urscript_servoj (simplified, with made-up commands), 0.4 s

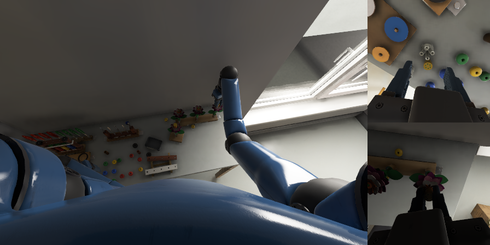R joints -4 30 77 0 -107 -26, 609 -174 168, 0 0 -100, 51 -86 0, 17. L joints 68 -8 106 0 -99 -24, 197 502 50, 0 0 -100, 69 -72 0, 63. Torso joints 765. Base. Head 3 62. Camera 95 3 869, 47 2 -88, 5 -100 0
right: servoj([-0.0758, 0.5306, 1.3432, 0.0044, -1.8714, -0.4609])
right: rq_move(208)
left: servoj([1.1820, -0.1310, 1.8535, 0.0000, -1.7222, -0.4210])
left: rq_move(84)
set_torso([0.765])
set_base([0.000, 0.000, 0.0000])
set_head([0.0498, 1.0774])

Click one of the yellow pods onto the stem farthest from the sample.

right: servoj([-0.0760, 0.5302, 1.3435, 0.0043, -1.8707, -0.4599])
right: rq_move(167)
set_head([0.0483, 1.0774])
